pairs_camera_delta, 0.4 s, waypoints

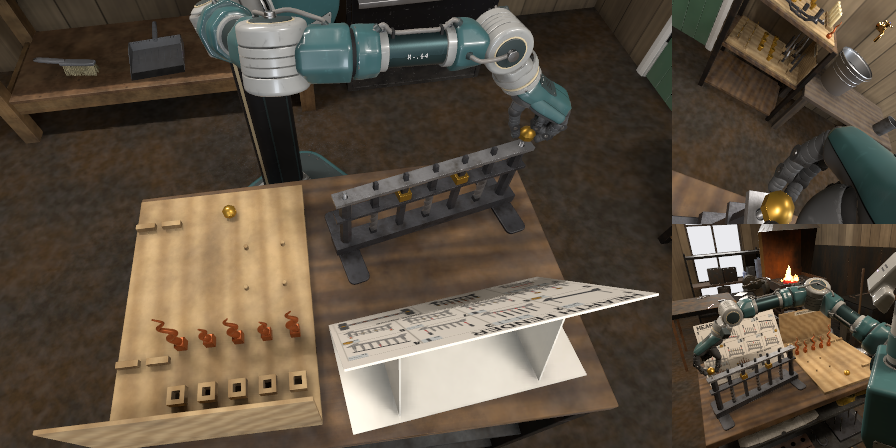R 345 -166 806, 3 52 85, 100 5 -6, 21, tips 15 28 124, 24 63 125, 6 65 125, -10 42 56, -22 41 51. Base. Camera 823, -4 -53 -85

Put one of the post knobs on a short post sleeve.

position x=+1 y=+2 z=+1 rotation rx=-0.1 ry=+0.2 rz=-0.2 grip=-15 thumb thumb_x=+1 thumb_y=+15 thumb_z=-5 index index_x=-2 index_y=-9 index_z=-3 middle middle_x=+0 middle_y=-7 middle_z=-3 ring ring_x=+0 ring_y=+0 ring_z=+0 little little_x=+1 little_y=-1 little_z=+1 | base forward=+0 left=+0 turn_left=+0.0
